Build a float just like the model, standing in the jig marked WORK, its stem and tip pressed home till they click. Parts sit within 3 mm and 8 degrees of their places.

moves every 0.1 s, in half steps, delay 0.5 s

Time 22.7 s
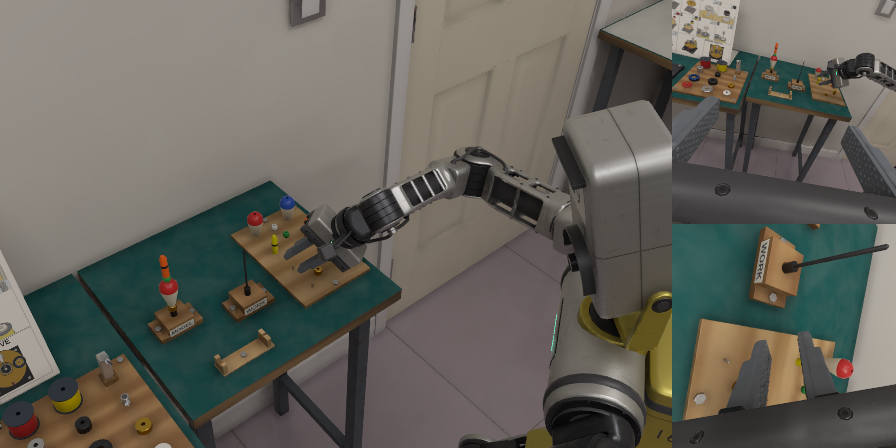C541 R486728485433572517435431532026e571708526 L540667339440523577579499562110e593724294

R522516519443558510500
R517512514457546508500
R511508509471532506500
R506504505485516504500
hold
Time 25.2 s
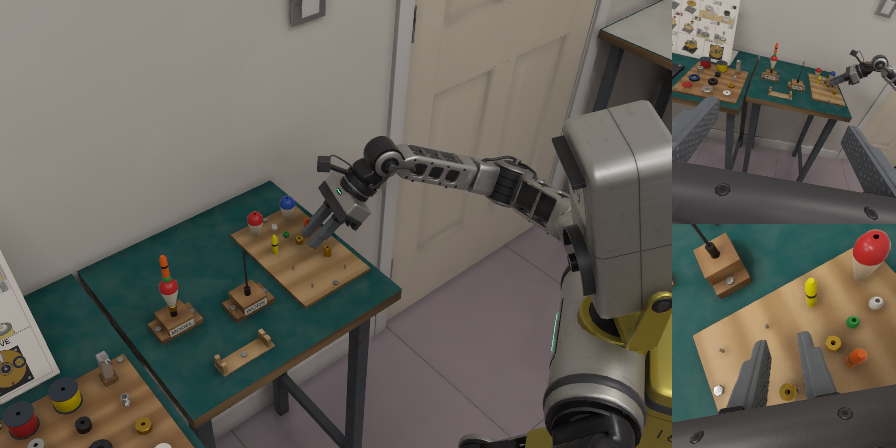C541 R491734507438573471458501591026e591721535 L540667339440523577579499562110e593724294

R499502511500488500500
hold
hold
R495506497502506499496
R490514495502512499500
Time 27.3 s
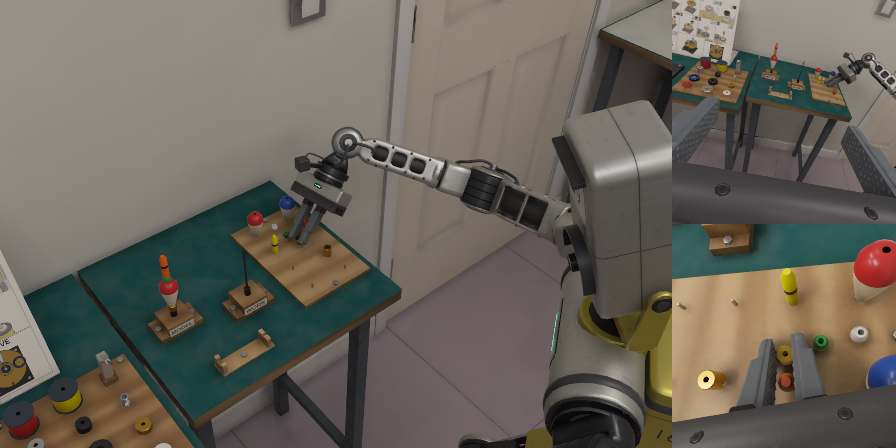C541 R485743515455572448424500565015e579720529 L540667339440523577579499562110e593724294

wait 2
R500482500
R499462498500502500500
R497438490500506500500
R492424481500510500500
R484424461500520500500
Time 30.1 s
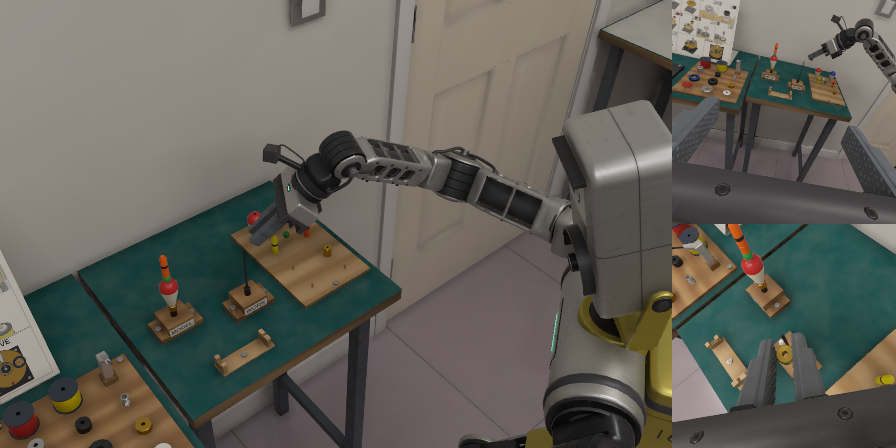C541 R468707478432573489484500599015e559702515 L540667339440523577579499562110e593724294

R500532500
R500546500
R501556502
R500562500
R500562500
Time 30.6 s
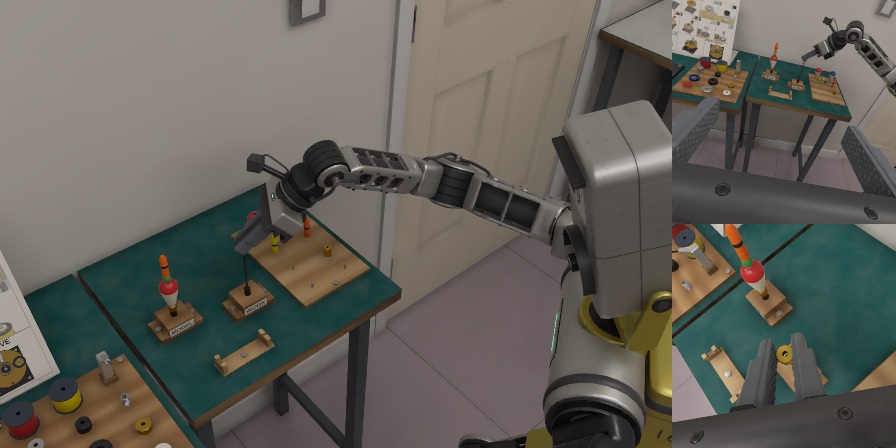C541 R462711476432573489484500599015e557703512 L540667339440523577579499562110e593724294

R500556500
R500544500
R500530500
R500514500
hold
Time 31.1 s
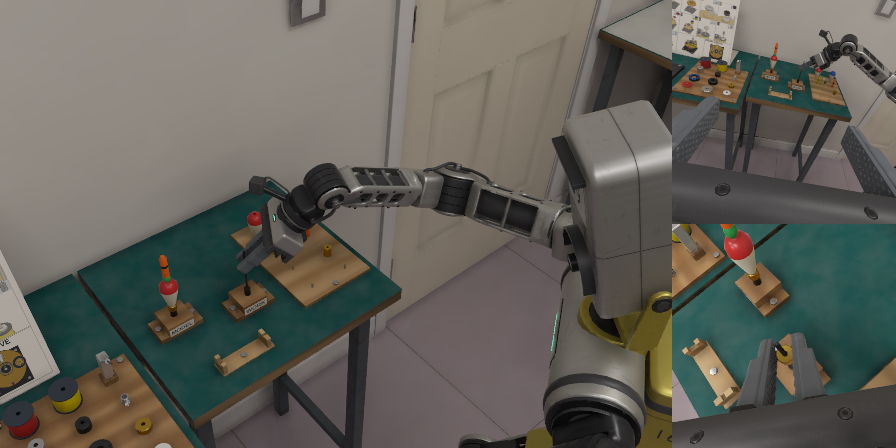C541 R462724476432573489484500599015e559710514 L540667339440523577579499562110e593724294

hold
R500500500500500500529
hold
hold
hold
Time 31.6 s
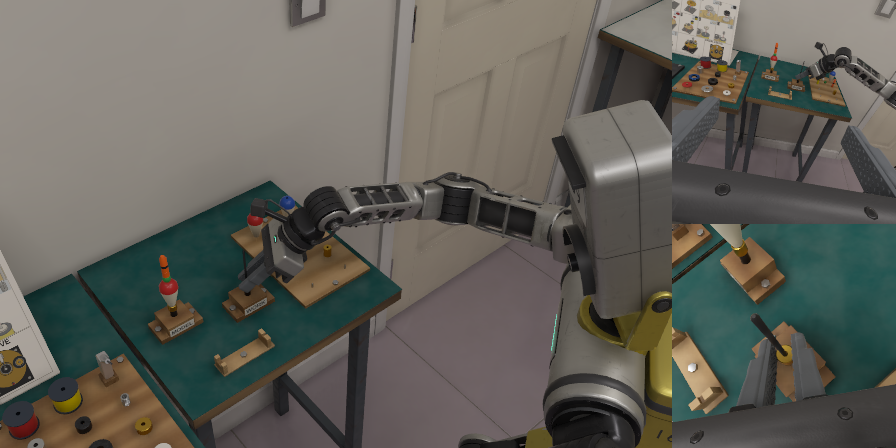C541 R462734476432573489484500599015e561715515 L540667339440523577579499562110e593724294

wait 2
R513488502
R527476507500502500500e513500515
R536466523500506500500
R536468544500512500500
R516476575501522502500
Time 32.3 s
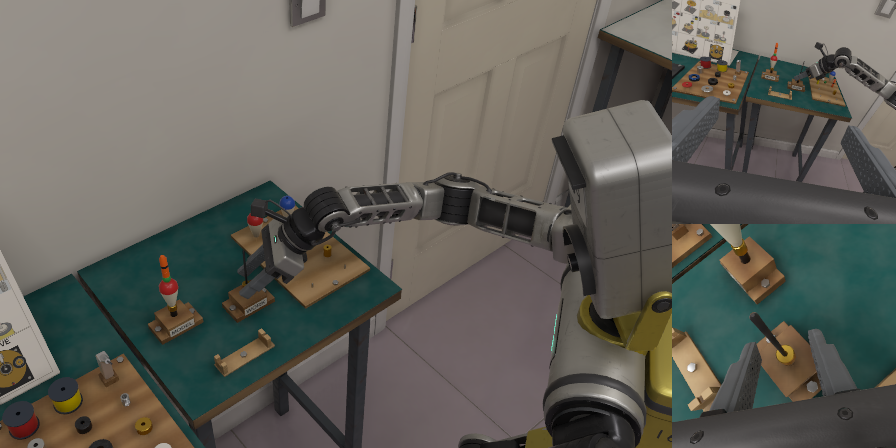C541 R462734476432572489484500599044e561715515 L540667339440523577579499562110e593724294

R495494597501532502500
R486504608501536502500
R486504608501534502500
R487502604501534502500
R488502595501532502500
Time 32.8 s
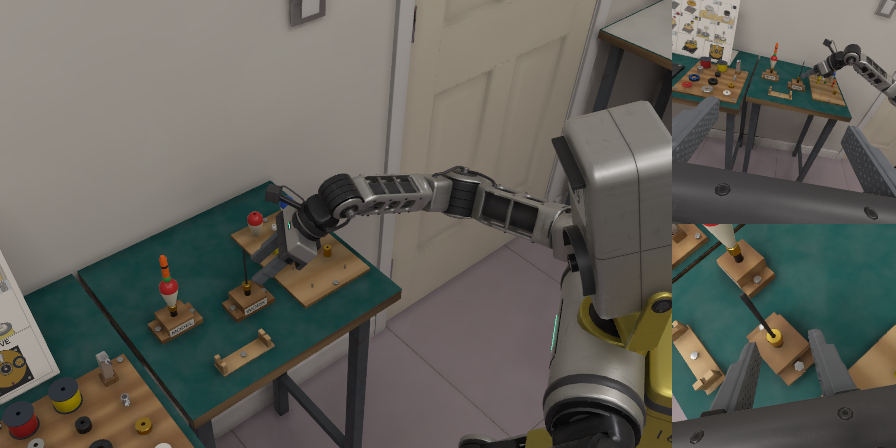C541 R469728481431572493489500599044e565714520 L540667339440523577579499562110e593724294

R493502575501524502500
R496500551501516502500
R497498526501510502500
hold
hold
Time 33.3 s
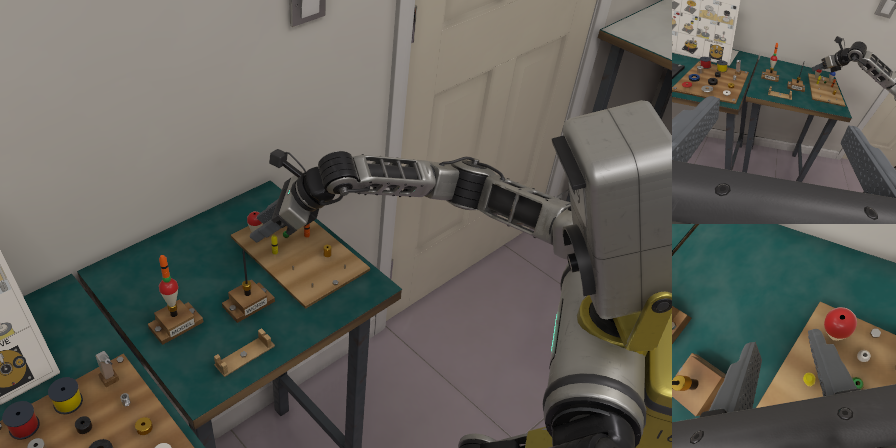C541 R467728509431571514520500598044e569713523 L540667339440523577579499562110e593724294

hold
R496510501
R490520503
R487530506500498500500
R487534506
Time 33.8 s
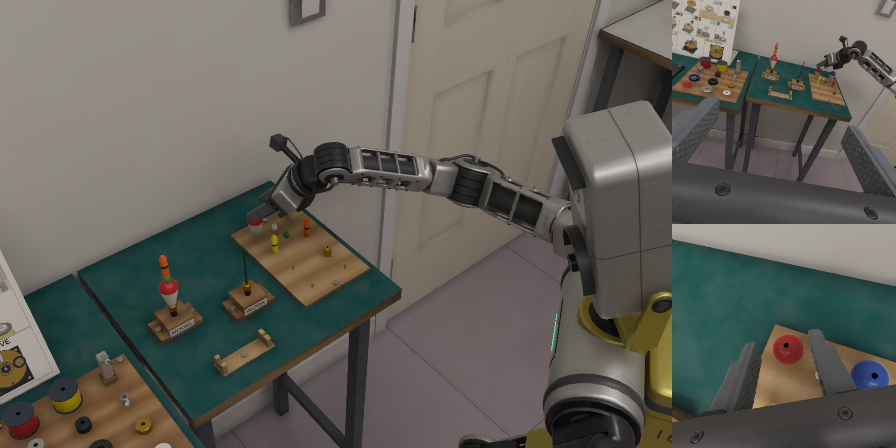C541 R465728521433570524534500594044e569712524 L540667339440523577579499562110e593724294

R492532502
R498524501
R500512500
hold
R500500500
hold
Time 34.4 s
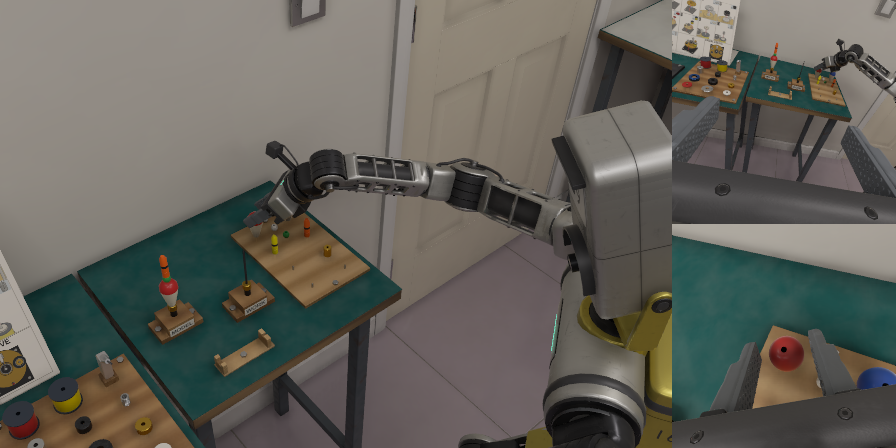C541 R463733522433570523533500594044e568714523 L540667339440523577579499562110e593724294

R500500500500500500483
hold
hold
hold
hold
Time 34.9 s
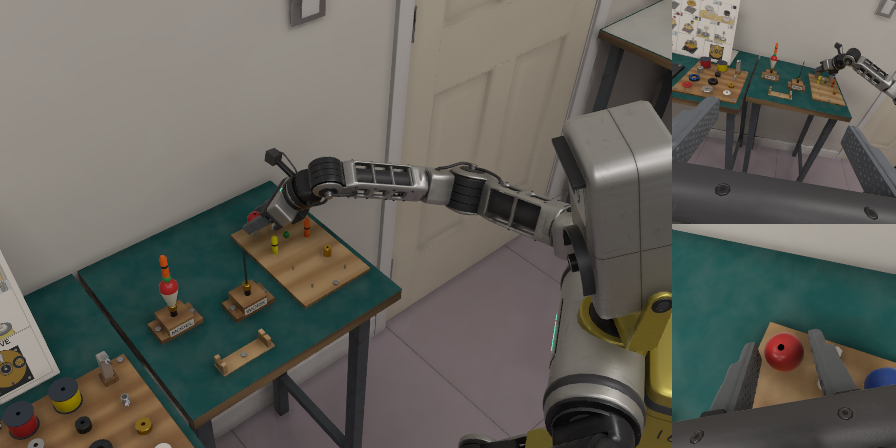C541 R463736522433570523533500594044e568716523 L540667339440523577579499562110e593724294

R500500500500500500497
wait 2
R500480500
R501458498
R502434487
R506422471
R513424446500498500500
R520438425500496500500
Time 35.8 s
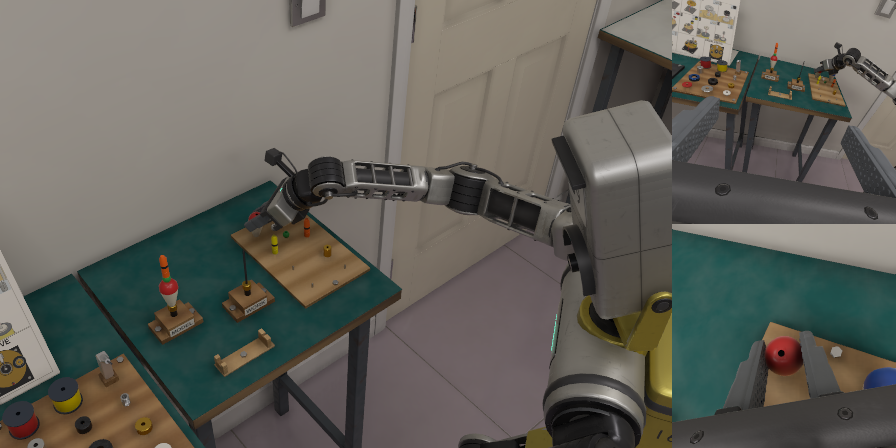C541 R463737522433570523533500594029e568716523 L540667339440523577579499562110e593724294

R522448410500496500500
R524454405500496500500
R524456403500496500500
R524458405500496500500
R523460406500496500500
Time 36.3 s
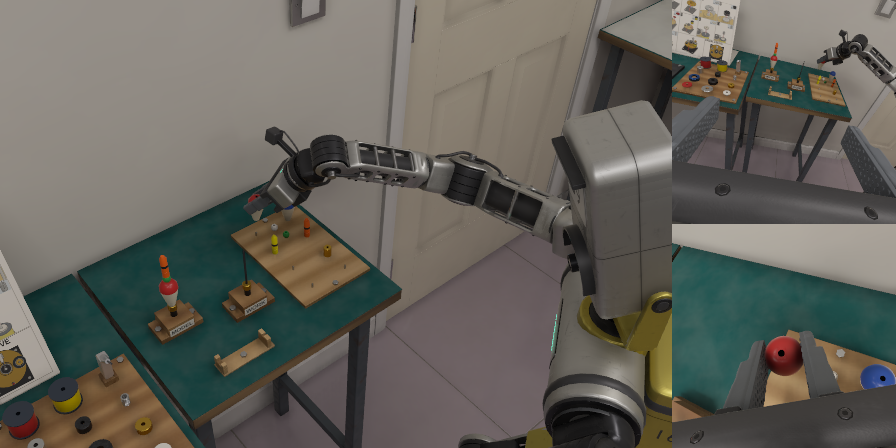C541 R464720516432570523532500595029e566709522 L540667339440523577579499562110e593724294

R522462412499496498500
R518470432499496498500
R512478455
R506490477
hold
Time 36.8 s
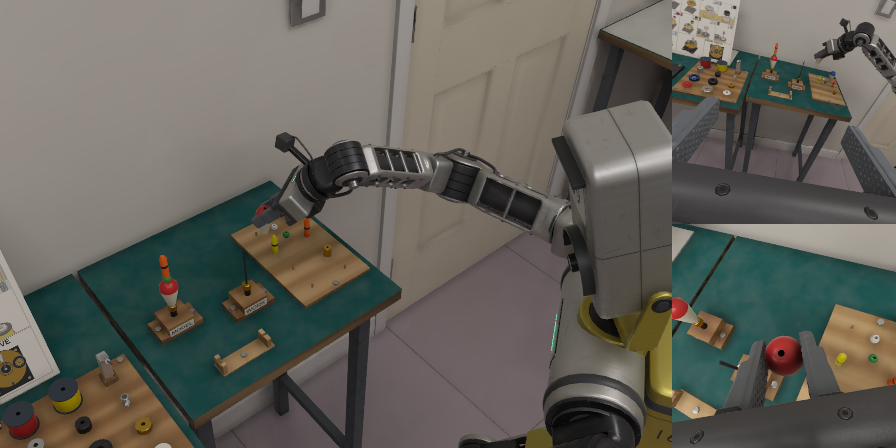C541 R471707490431570521529500596029e560703516 L540667339440523577579499562110e593724294

hold
hold
R483502505499500498500
R467504508498500494500
R456504507498500492500
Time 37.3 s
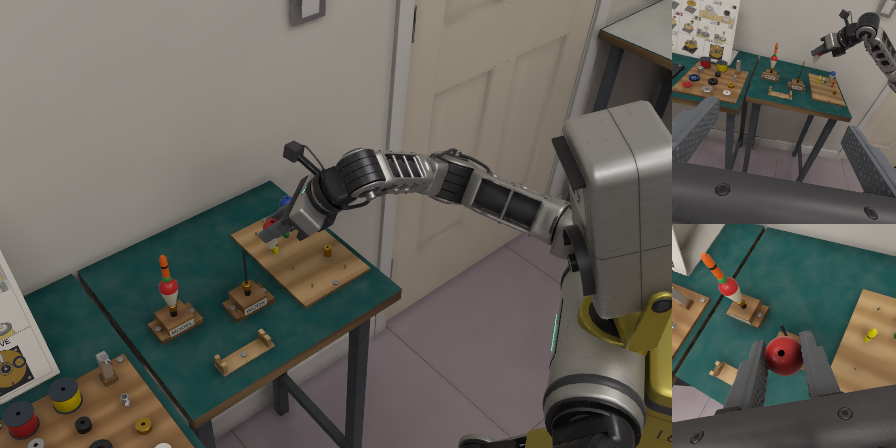C541 R475700475431570519526500596029e555698510 L540667339440523577579499562110e593724294

R455506509498500492500
R459508508498500494500
R466512506499500496500
R482516503
R494520502
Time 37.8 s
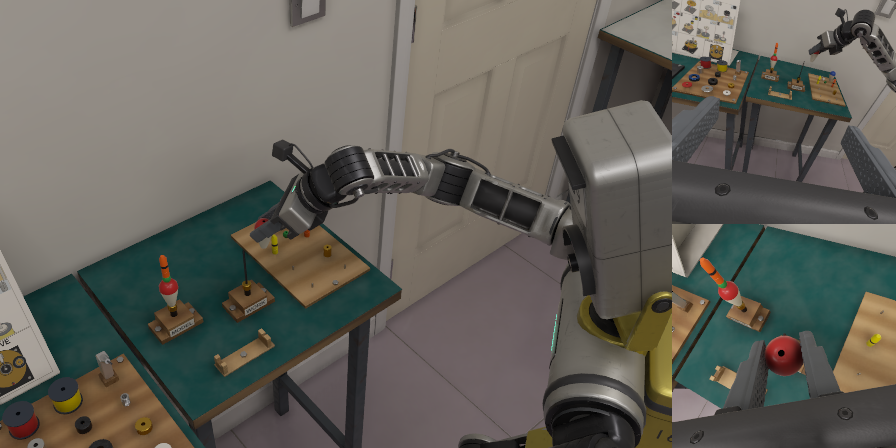C541 R470700476433572518526500596029e554697508 L540667339440523577579499562110e593724294

R501522502
R500528500
R500544500
R500560500
R500564500
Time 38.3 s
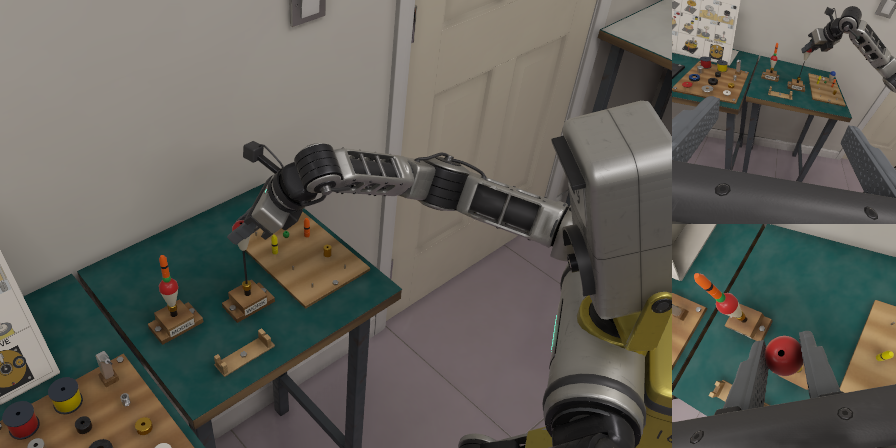C541 R462704477436575517526500596029e550695502 L540667339440523577579499562110e593724294

R500560500
R500548500
R500534500
R500516500
hold
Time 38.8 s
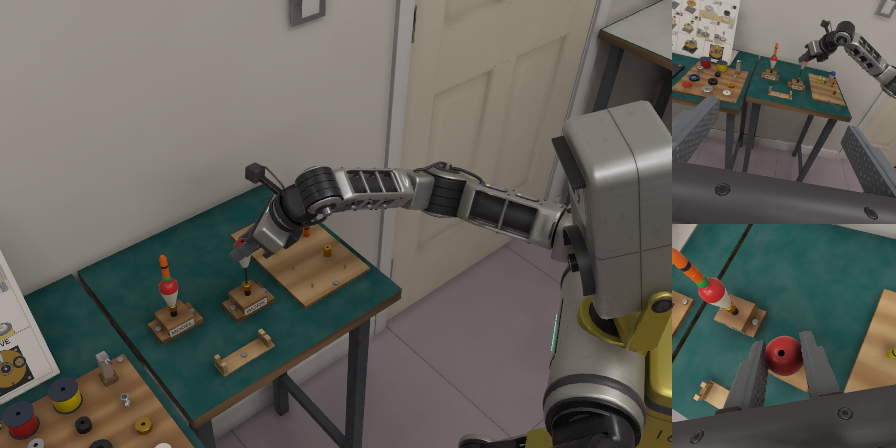C541 R462715477436575517527500596029e552702504 L540667339440523577579499562110e593724294

hold
R500500500
hold
R500500500500500500515
hold
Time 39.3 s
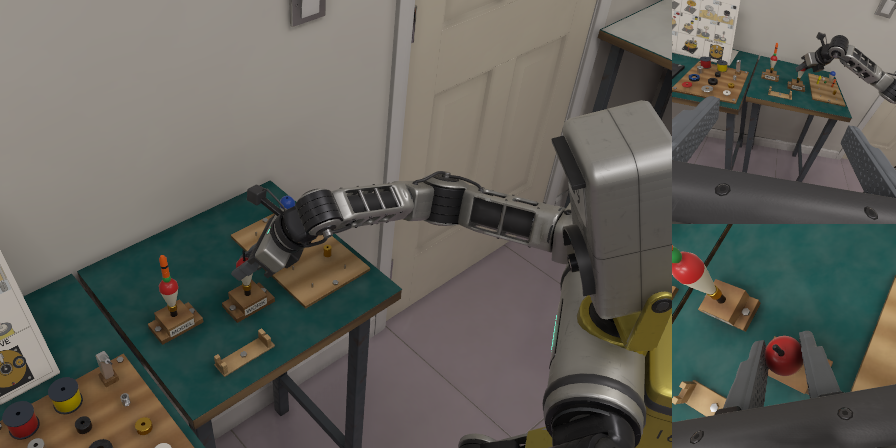C541 R462725477436575517526500596029e553708506 L540667339440523577579499562110e593724294

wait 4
R516494497
R532490495
R552486499499500498500
R565490510499502496500
R562506540498504492500
R550522571497504490500
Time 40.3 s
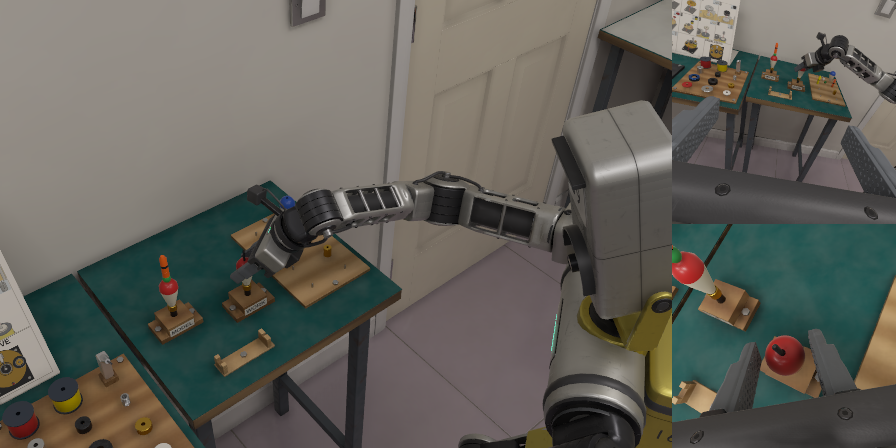C541 R462725477436575517526500596044e553708506 L540667339440523577579499562110e593724294

R532530589497506488500
R517530593497506488500
R507530594497506488500
R503526595497506490500
R502526591497506490500
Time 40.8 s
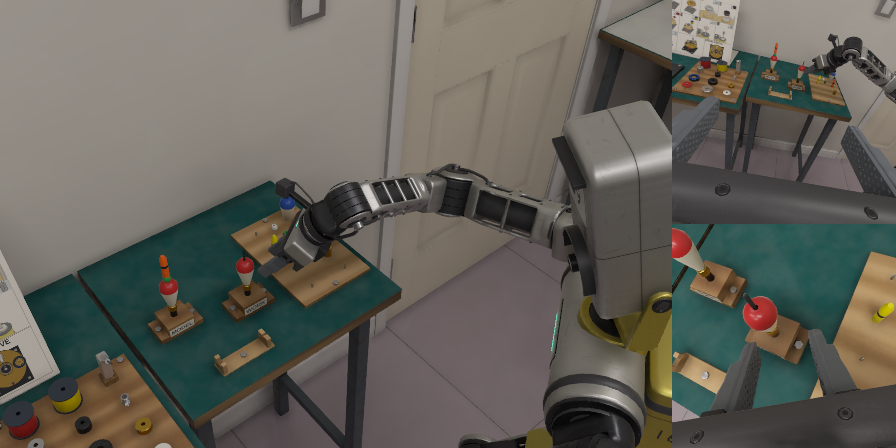C541 R475723480438577518528500596044e559709514 L540667339440523577579499562110e593724294

R499524584497504490500
R500518565498504494500
R500512544499502496500
R500506521
hold
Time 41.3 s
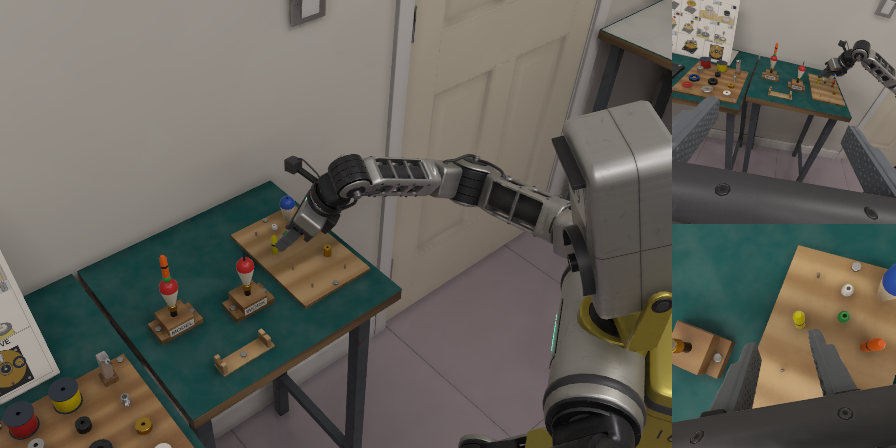C541 R480730505447583518533500594044e569712525 L540667339440523577579499562110e593724294

hold
R500500500
R498502501500502500480
R495510504
R491518505
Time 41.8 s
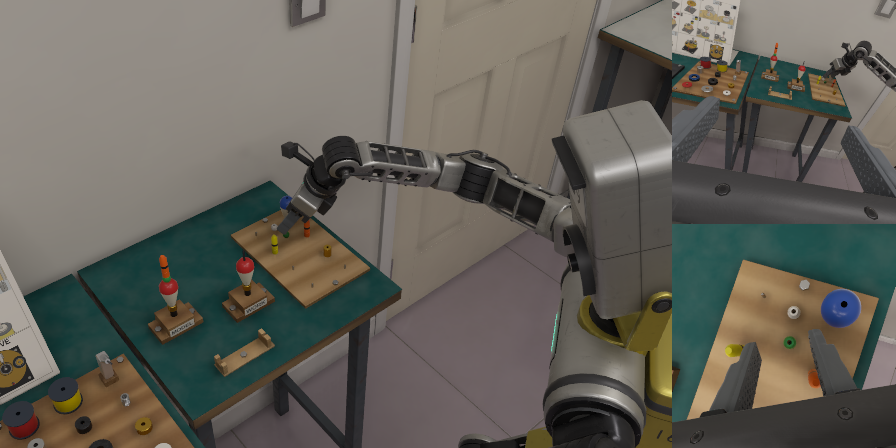C541 R480735520452586518535500594044e572712527 L540667339440523577579499562110e593724294

R489528505
R489534505
R493532504
R496522501
R498510501
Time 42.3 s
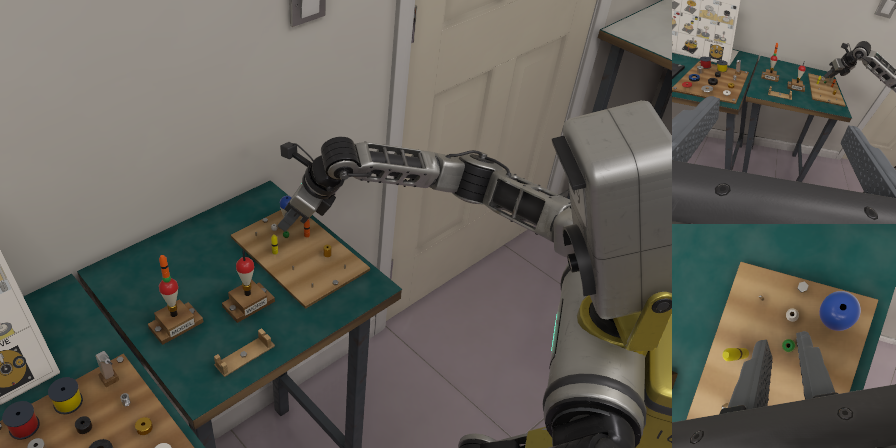C541 R479736521452586518536500593024e572712527 L540667339440523577579499562110e593724294

R500504500
hold
hold
R500500500500500500486
hold
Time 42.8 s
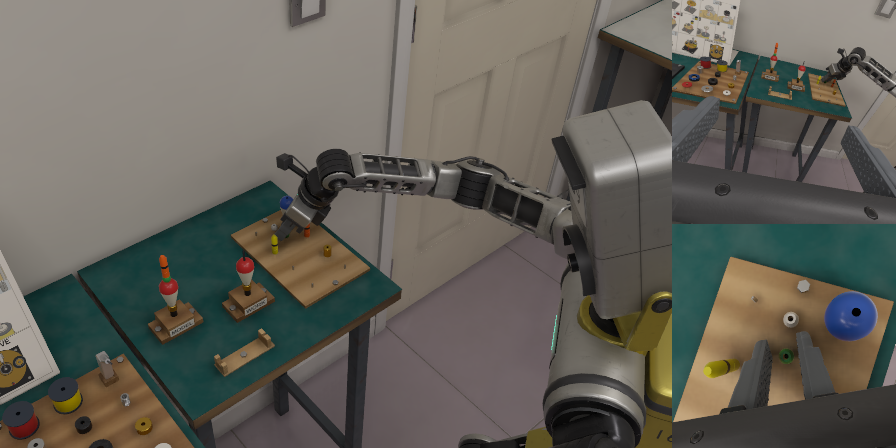C541 R477743522452586518536500593024e572715526 L540667339440523577579499562110e593724294

hold
hold
R500500500500500500496
hold
hold
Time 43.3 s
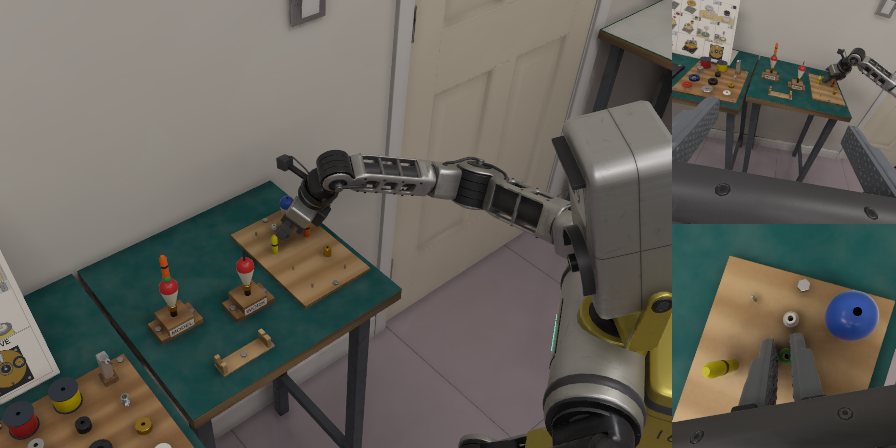C541 R477744522452586518536500593013e572715526 L540667339440523577579499562110e593724294

R500482500
R499460498
R497436488
R495424476
R488426451500498500500
R481436428500494500500
R477446415502494499500
R478452411500494500500
R478456409500494500500
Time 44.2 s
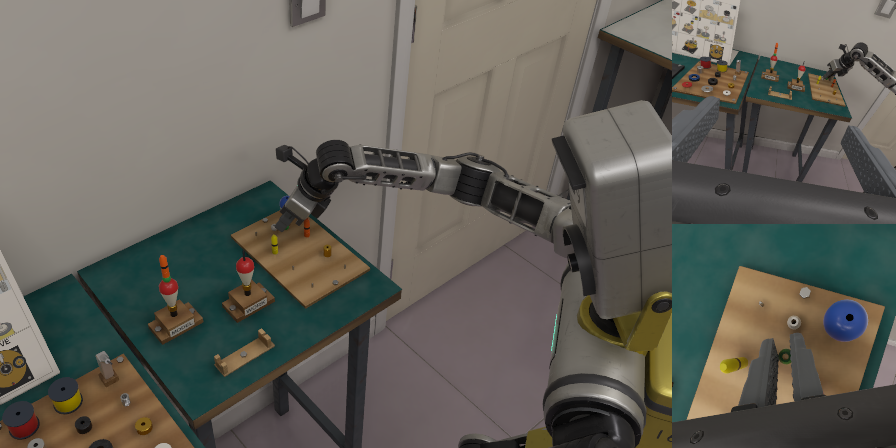C541 R477736521452586518536500593013e570711525 L540667339440523577579499562110e593724294

R476456409500494500500
R476458411500494500500
R480462416500494500500
R485470436
R490478457500498500500
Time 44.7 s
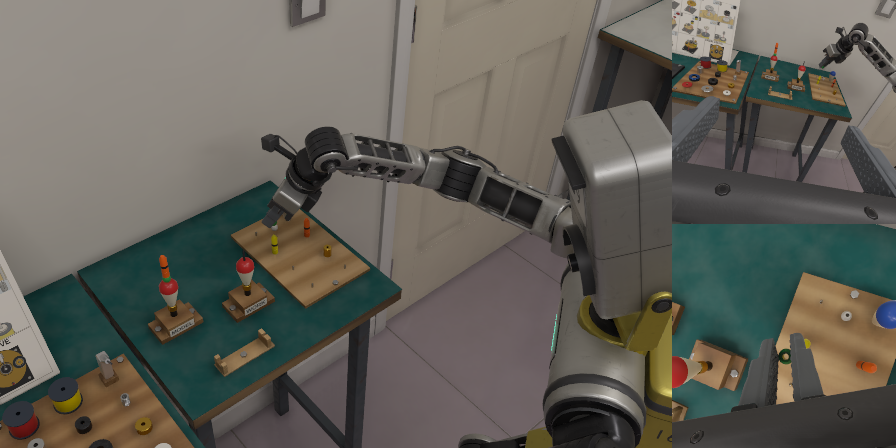C541 R472719502452586516532500595013e560702516 L540667339440523577579499562110e593724294

R494488479
hold
hold
hold
hold
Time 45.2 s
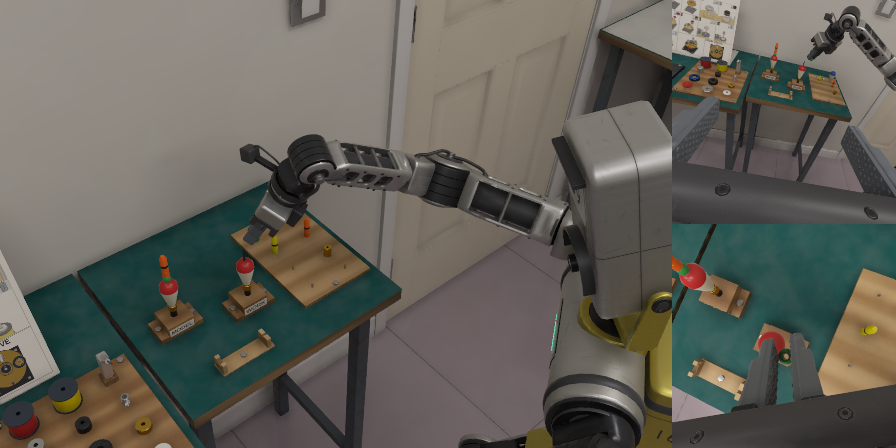C541 R467708480451586514527499596013e551694502 L540667339440523577579499562110e593724294

R486504502
R475508501
R479514500499500502500
R490516501
R496520501
R498520499
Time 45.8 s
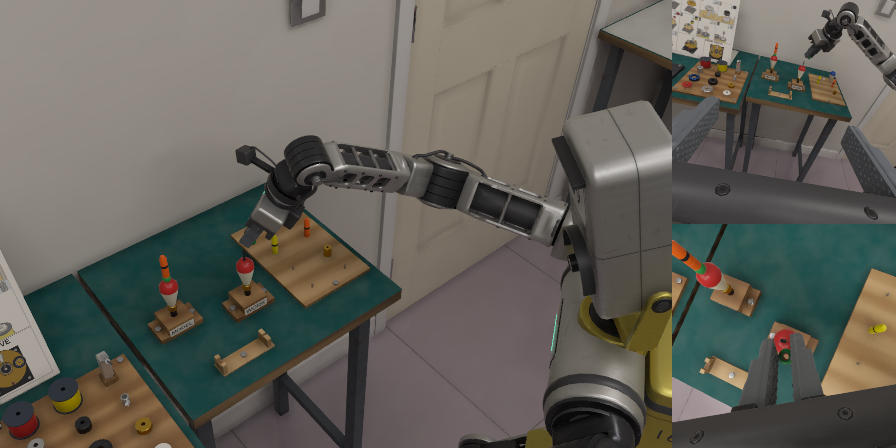C541 R466707477451586514527499596013e550692499 L540667339440523577579499562110e593724294

R500520500
R500520500
R500524500e496520499
R500524500
R500514500
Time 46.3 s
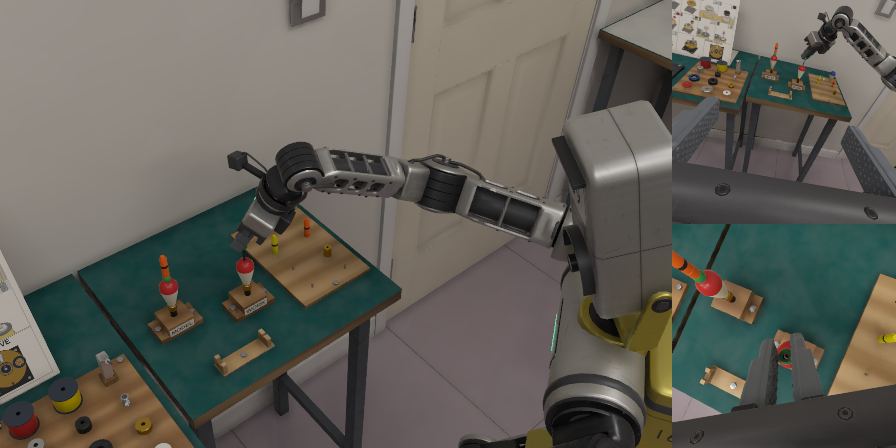C541 R462711477450586513527500596013e549694498 L540667339440523577579499562110e593724294

hold
hold
R500500500500500500511
hold
hold
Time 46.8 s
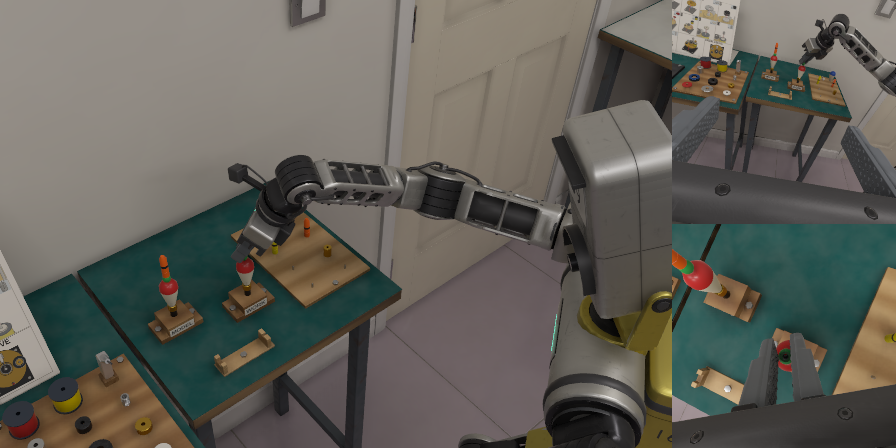C541 R462717477450586513527501596013e549698498 L540667339440523577579499562110e593724294

hold
hold
hold
R516494497
R532488497
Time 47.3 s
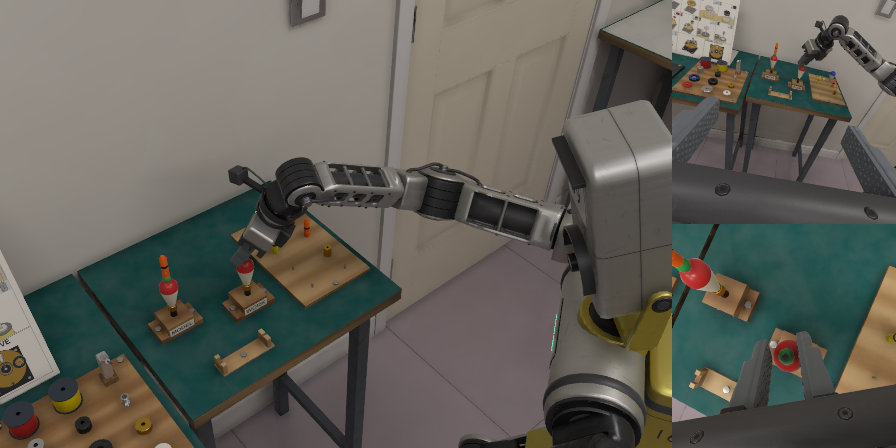C541 R462717477450586513527501596024e549699499 L540667339440523577579499562110e593724294

R547490511501502502500
R555500532503504503500
R552514558504504507500
R543526577503506512500
R538534589503508512500
R538534589503508512500
R538532587503506512500
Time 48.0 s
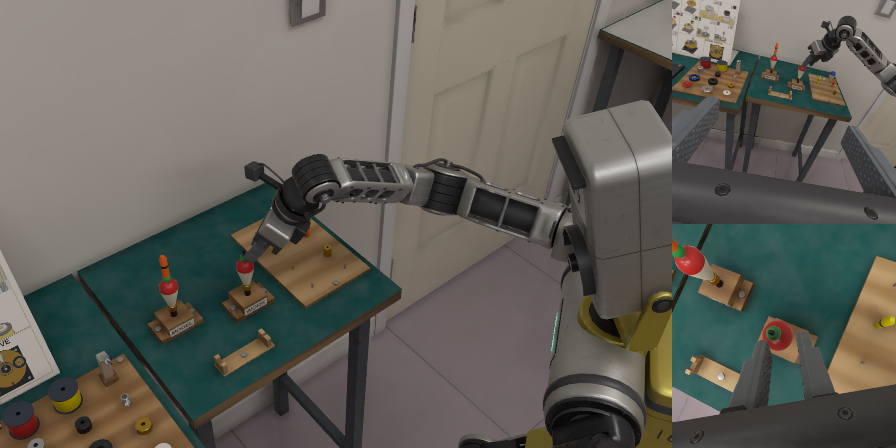C541 R470715479449585514528500596024e551700504 L540668339440523577579499562110e593724294

R538532587505506511500
R537532585505506509500
R535528577503506510500
R528522559502506508500
R518514539502504506500
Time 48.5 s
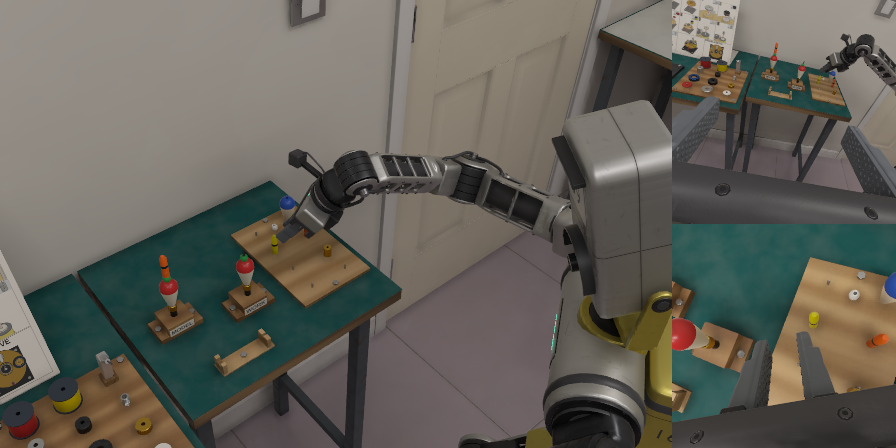C541 R481723500442579521533500594024e567709523 L540667339440523577579499562110e593724294

R508506521
hold
hold
hold
R496512501
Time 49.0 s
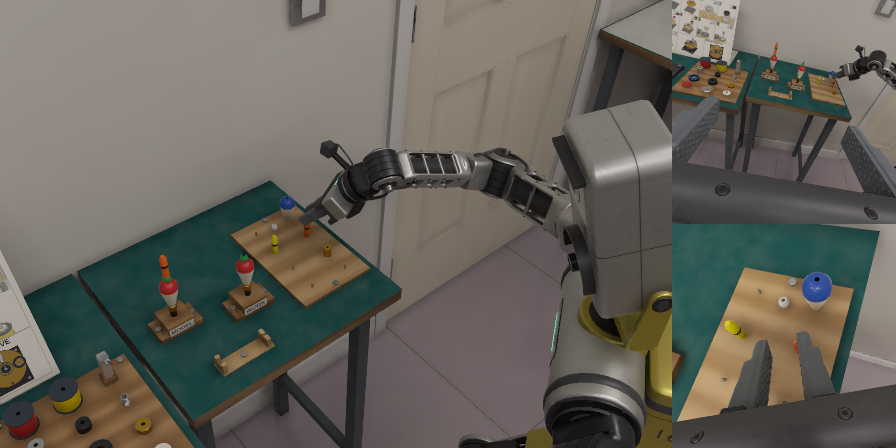C541 R490730519436573526538500592024e585715534 L540667339440523577579499562110e593724294

R493524504
R489534505
R487538506
R493534504
R496524501
R500514500
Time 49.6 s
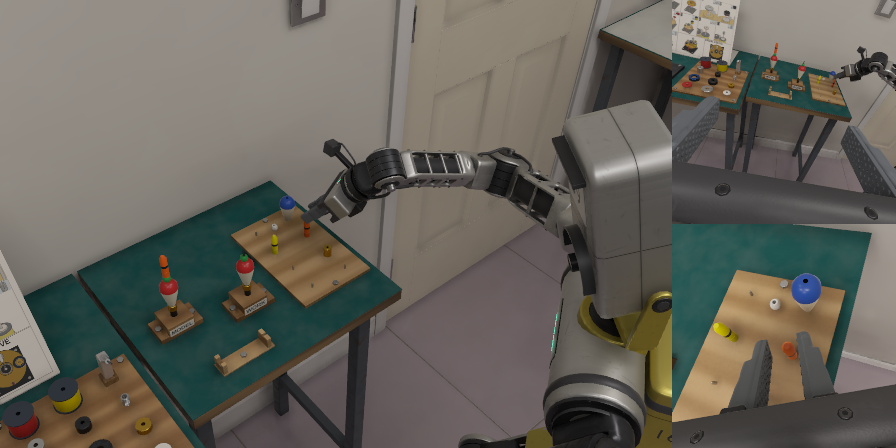C541 R491731521436572527539500592024e588715535 L540667339440523577579499562110e593724294

hold
hold
hold
R500498500502500499476
hold
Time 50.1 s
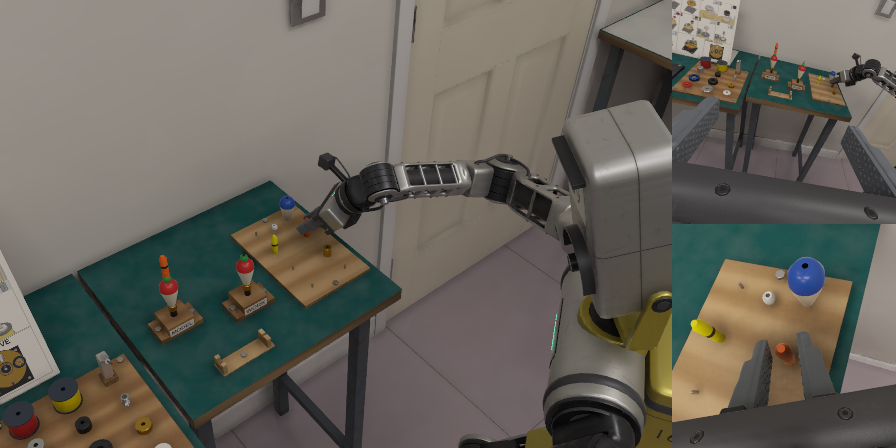C541 R488740522436572527539500592024e588719534 L540667339440523577579499562110e593724294

R499500498500500500500
hold
hold
hold
R500482500
R499460498
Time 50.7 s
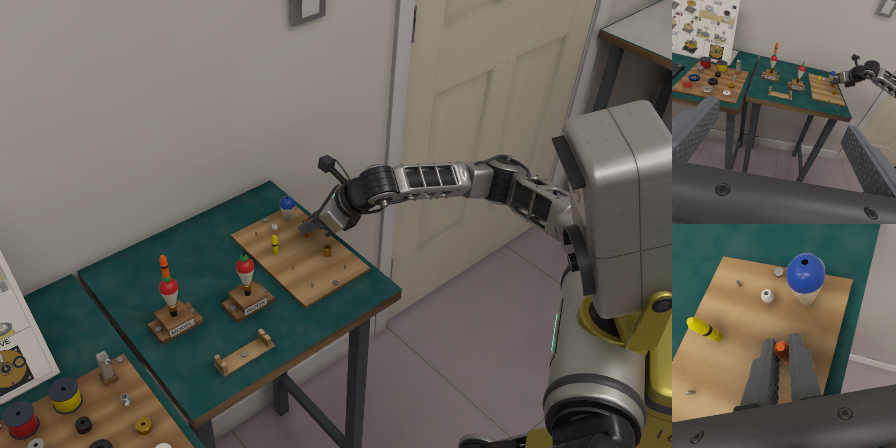C541 R488740522436572527539499592011e588719534 L540667339440523577579499562110e593724294

R495434489
R490422474500498500500
R480424447500496500500
R474438424500494500500
R468450411500492500500
R467456408500492500500
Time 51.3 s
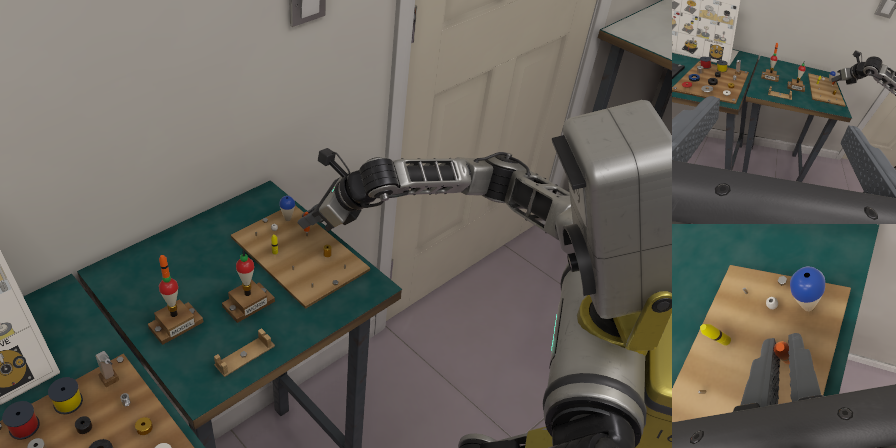C541 R488735522436572527539500592011e587717534 L540667339440523577579499562110e593724294

R466456406500492500500
R466456406500492500500
R467458408500492500500
R470462413501494502500
R477470434501494502500
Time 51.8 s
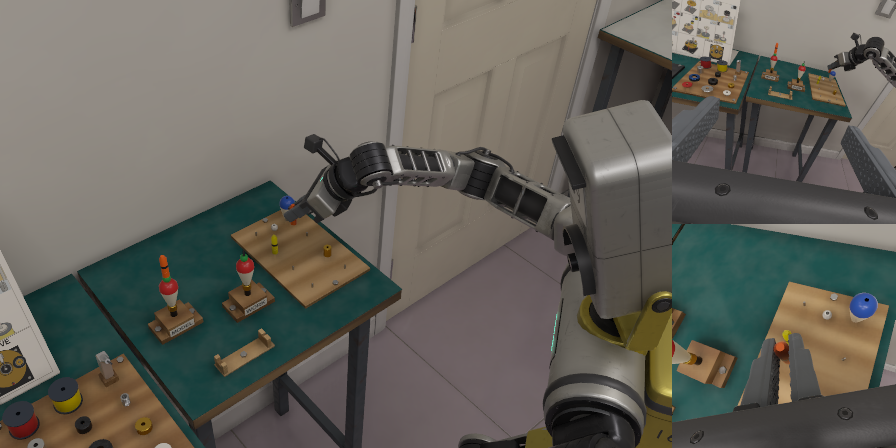C541 R482717504435572524534500594011e573710528 L540667339440523577579499562110e593724294

R485478454
R491490478
hold
hold
hold
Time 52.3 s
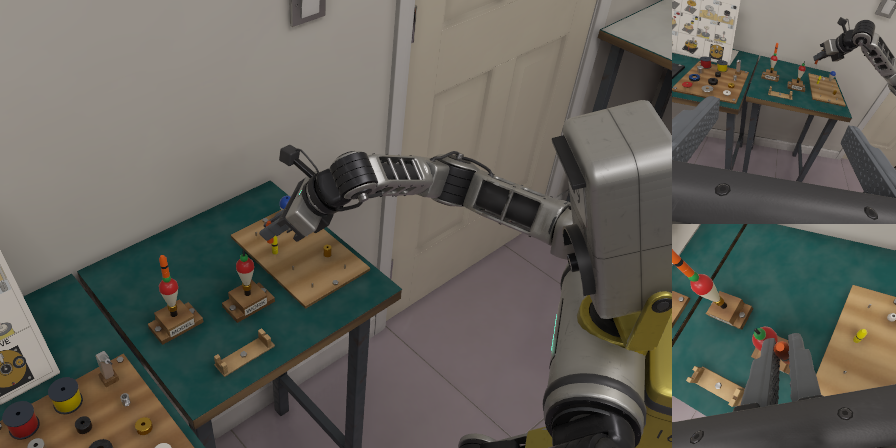C541 R473706479433572520528499596011e557702513 L540667339440523577579499562110e593724294

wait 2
R484502503
R468504505
R460506505
R460508505
R474512503
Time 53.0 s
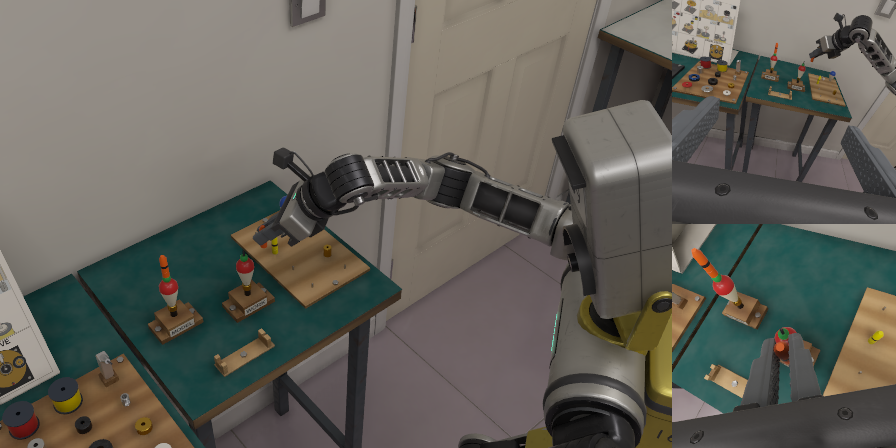C541 R472704475433572519526500596011e554700509 L540667339440523577579499562110e593724294

R490516501
R498518501
R500520500
R500522500499500498500
R500526500
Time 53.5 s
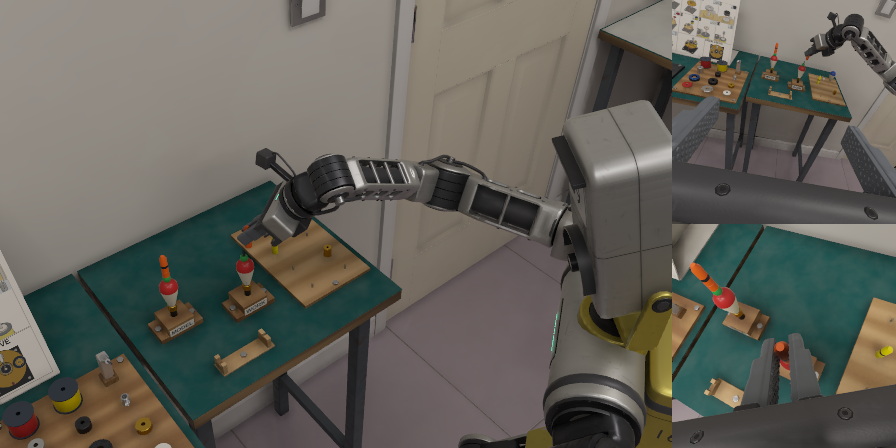C541 R464705477433572519527499596011e552699505 L540667339440523577579499562110e593724294

R500536500498500494500
R500544500497500490500
R500552500497500488500
R498558501
R501554502499500488500
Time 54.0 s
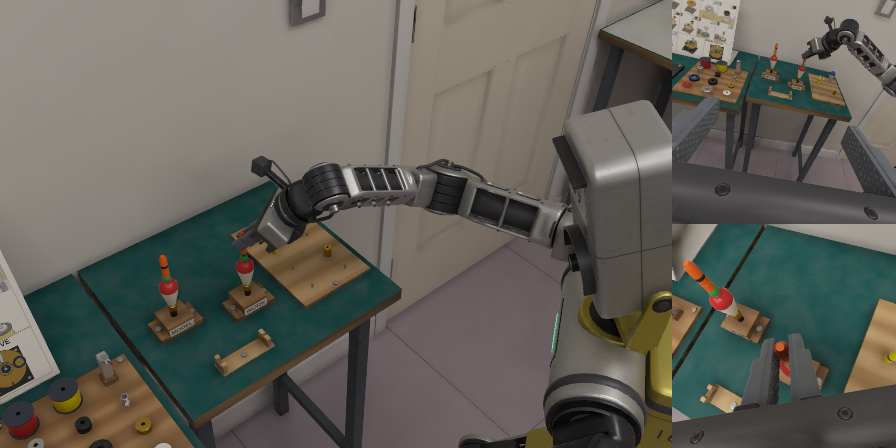C541 R462709477432571519526500596011e552701505 L540667339440523577579499562110e593724294

hold
hold
R498538501499500488500
R496524501500500492500
R498508501498500494500
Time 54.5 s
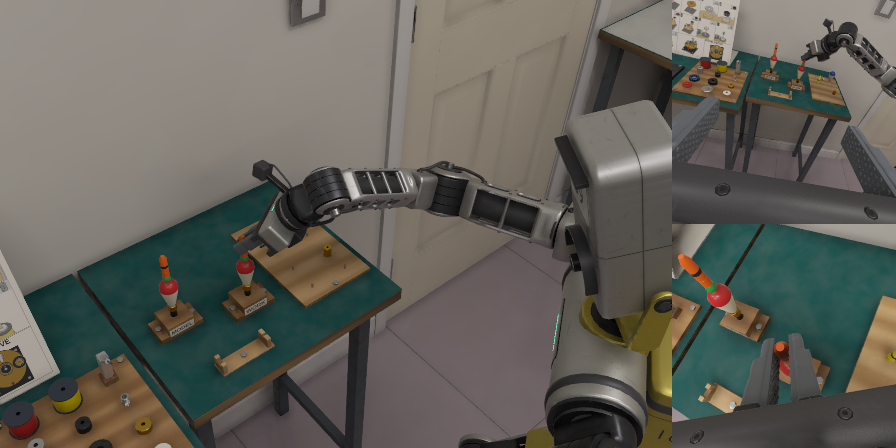C541 R463711477432571518526501596011e552703506 L541667338440522577579500562110e593724294

R498496501499500498500
R498494501
hold
hold
R502494499501500502530
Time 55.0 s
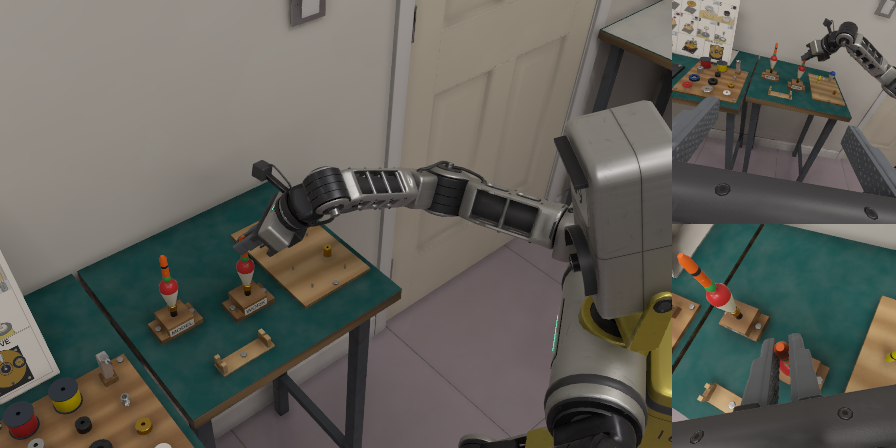C541 R463711477432571518526500597011e552702505 L540668339440522577579499562110e593724294

hold
hold
R500502500
hold
hold
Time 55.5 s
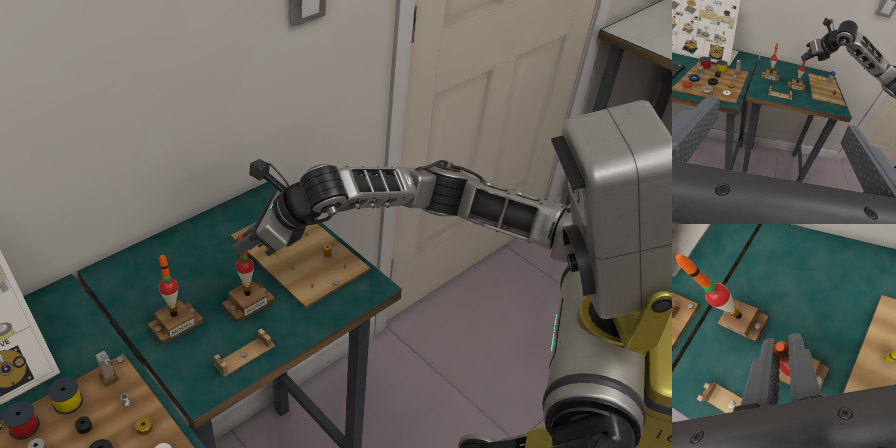C541 R462711477434572518526500597011e552701505 L540667339440523577579499562110e593724294

R512496497
R525488493
R541476490
R552466487
R558452485
R558442483
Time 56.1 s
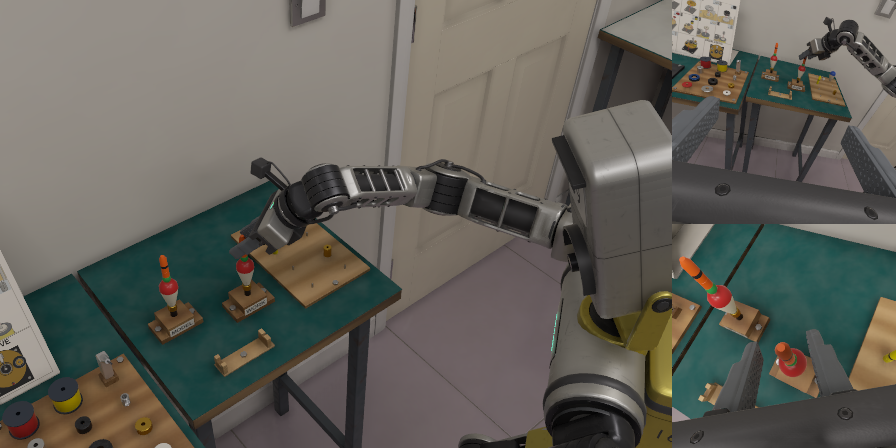C541 R463710477433572518526500597041e552701505 L540667339440523577579499562110e593724294

R552440485
R546446487e511454509
R535458490e516446512
R524472495e516458512
R512488497e507478504
